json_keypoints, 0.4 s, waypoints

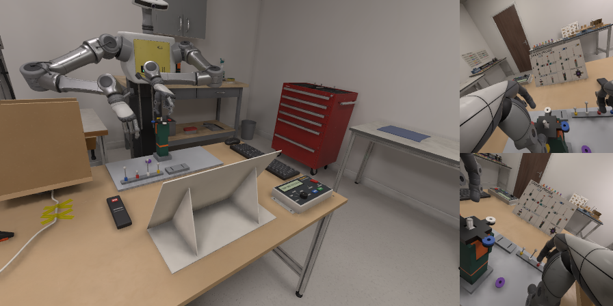R 587 -273 173, -2 14 -99, 100 8 0, 32, tips 14 18 124, 16 87 128, 7 47 80, -11 43 71. L 558 -121 246, 21 -19 -96, -89 -44 -11, 36, tips 13 -15 126, 17 -87 128, 7 -47 73, -11 -45 64. Base. Camera 1585 -526 557, -70 58 -42, 60 80 10
{"right": {"points": [588.7, -290.5, 291.4, 560.7, -275.3, 172.7, 612.9, -271.0, 172.5], "thumb": [14.3, 18.4, 123.6], "index": [16.4, 86.5, 128.2], "middle": [6.5, 47.4, 79.9], "ring": [-10.8, 43.4, 71.2]}, "left": {"points": [532.5, -98.4, 361.4, 532.7, -133.4, 243.2, 583.0, -108.9, 249.5], "thumb": [13.4, -14.8, 126.3], "index": [16.8, -87.2, 127.7], "middle": [6.9, -47.2, 73.1], "ring": [-10.7, -44.8, 64.4]}, "base": [0.0, 0.0, 0.000]}

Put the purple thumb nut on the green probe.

{"right": {"points": [587.7, -259.4, 240.1, 564.5, -254.1, 120.3, 609.5, -248.2, 120.4], "thumb": [14.3, 22.9, 123.4], "index": [16.5, 77.1, 122.9], "middle": [6.5, 47.4, 78.9], "ring": [-10.8, 43.4, 70.2]}, "left": {"points": [558.5, 10.1, 363.4, 547.8, -33.1, 248.5, 601.9, -19.4, 251.9], "thumb": [13.4, -14.6, 126.4], "index": [15.8, -86.2, 127.7], "middle": [6.9, -47.4, 80.4], "ring": [-10.7, -43.8, 70.4]}}
